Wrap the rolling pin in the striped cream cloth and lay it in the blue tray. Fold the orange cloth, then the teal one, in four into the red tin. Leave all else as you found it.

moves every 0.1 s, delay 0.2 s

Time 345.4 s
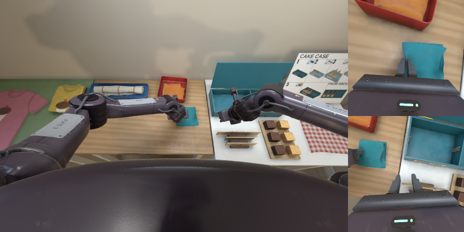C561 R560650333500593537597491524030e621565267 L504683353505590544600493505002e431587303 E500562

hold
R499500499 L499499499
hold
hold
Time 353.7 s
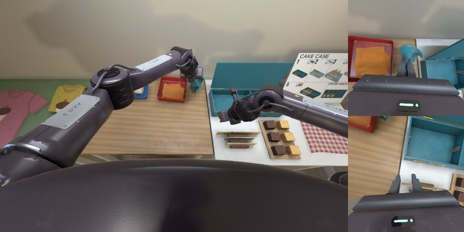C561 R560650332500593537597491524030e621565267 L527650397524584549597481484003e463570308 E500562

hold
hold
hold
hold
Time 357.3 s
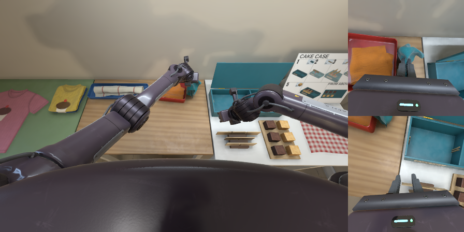C561 R560650333500593537597491524030e621565267 L520665399525585547597480484003e462587300 E500562

L467510499499501496500
L469509500498501496500
L469510501498502496500
L474509500499502496500e496489509
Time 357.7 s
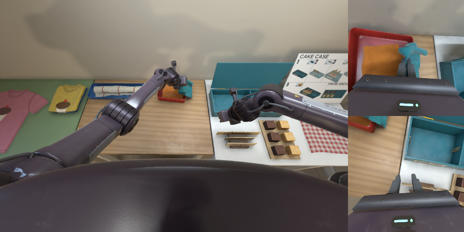C561 R560650333500593537597491524030e622565267 L507671400531584545595474482003e454590300 E500562

L479508499499501496500e499489508
L482507498e501488508
L486504498500500498500e501492504
L489503497500500498500e499500499
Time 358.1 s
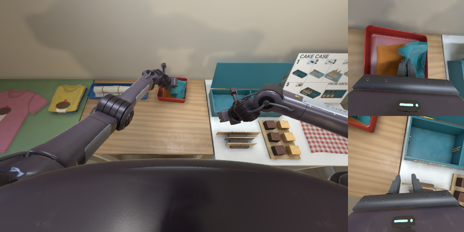C561 R560650332500593537597491524030e622565267 L496676402537583543593468481003e453585304 E500562

L490502497e500505497
L489501499501500499500e503506496
L491503495499501498500e505505496
L494502492e503502498
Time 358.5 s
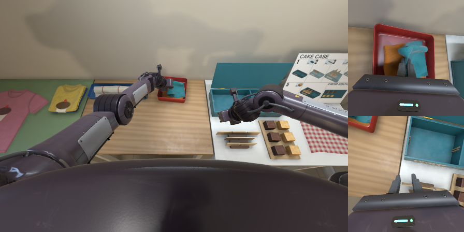C561 R560650332500593537597491524030e622565267 L492678403539582543592466481003e453587303 E500562

L498499494e501500500
hold
hold
hold
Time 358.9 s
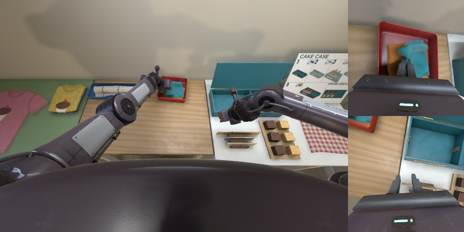C561 R560650333500593537597491524030e622565267 L490680402540582541592465481003e454588302 E500562

hold
L498497496500500500527
hold
hold
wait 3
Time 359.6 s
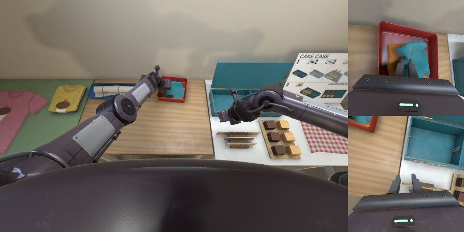C561 R560650333500593537597491524030e622565267 L490680402540582541592465481025e454588302 E500562

hold
hold
L499497497
L500495498501500500500e493493506
L496495498e489490508
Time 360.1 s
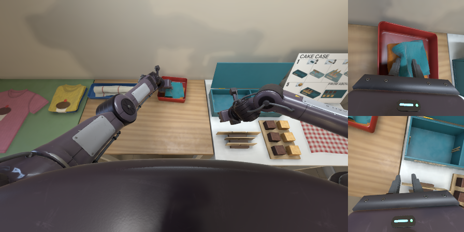C561 R560650333500593537597491524030e622565267 L490680402540582541592465480030e454587302 E500562

L487495499501498500500e490502500
L492493495500499500500e493519488
L502492488499501499500e494526484
L502491488499501499500e494522485
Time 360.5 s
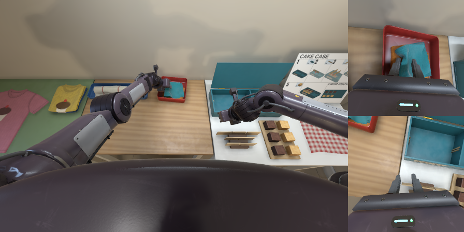C561 R560650332500593537597491524030e622565267 L488678403539582543592466481030e450589302 E500562

L496488491e494518486
L493485492e494515486
L492483491
L490481490
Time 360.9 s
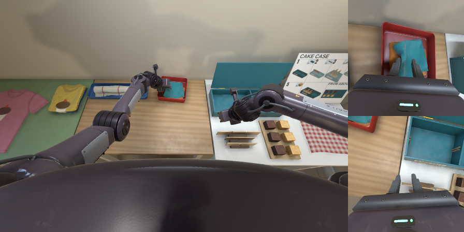C561 R560650333500593537597491524030e622564267 L487674399540582541592465481030e447600293 E500562

L488479488
L488477488
L492485492
L497494497
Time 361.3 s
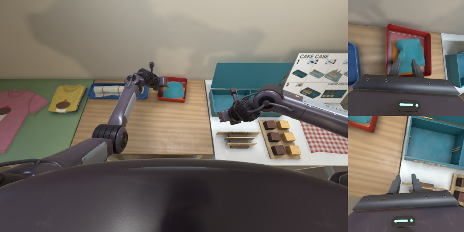C561 R560650333500593537597491524030e622565267 L483665394540582541592465481030e445607285 E500562

hold
hold
hold
hold
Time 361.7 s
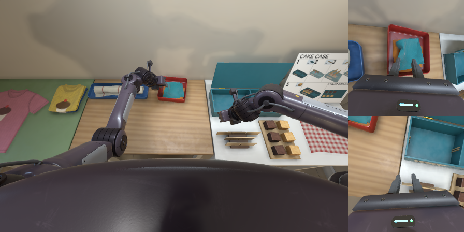C561 R560650333500593537597491524030e622565267 L482664394540582541592465481030e444607285 E500562

L493496487500500503500
L487494476500500506500
L482492467500499509500
L479490462500499511500
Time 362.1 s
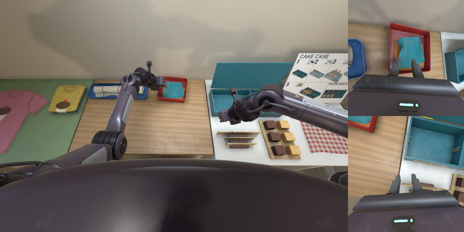C561 R560650332500593537597491524030e622565267 L480663389536584541593469481030e443611279 E500562

L477490460500500511500
L477490460499499511500
L477491460499499511500
L478490461499499511500
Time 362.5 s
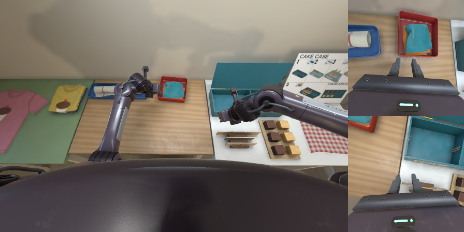C561 R560650333500593537597491524030e622565267 L470658372521588542597485482030e438618264 E500562

L477490461499499511500
L478491462499500511500
L483493469499500509500
L487494479500499506500
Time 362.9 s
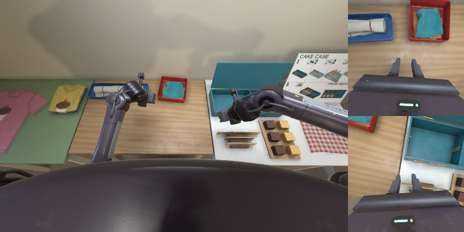C561 R560650333500593537597491524030e622565267 L461654355506591541599502483030e432621251 E500562

L492497489500500503500
hold
hold
hold
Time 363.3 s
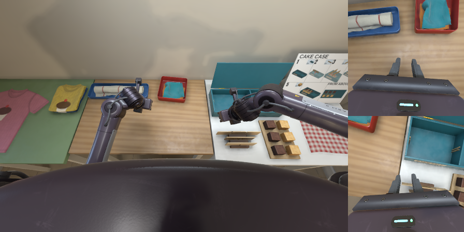C561 R560650333500593537597491524030e622565268 L458652350500591541598507483030e429621247 E500562

hold
hold
hold
hold
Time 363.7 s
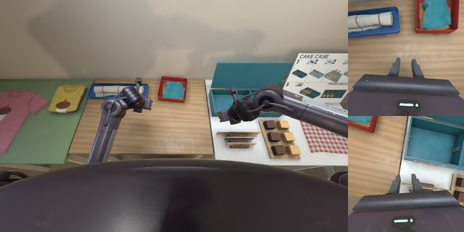C561 R560650333500593537597491524030e622565268 L458653350500591541598507483030e429621247 E500562

hold
hold
hold
hold
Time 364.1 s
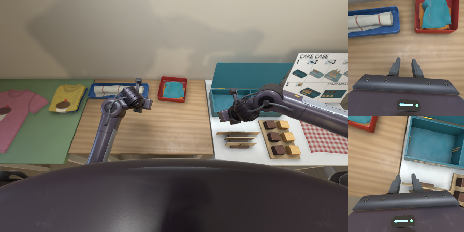C561 R560650333500593537597491524030e622565268 L458653350500591541598507483030e429621247 E500562

done
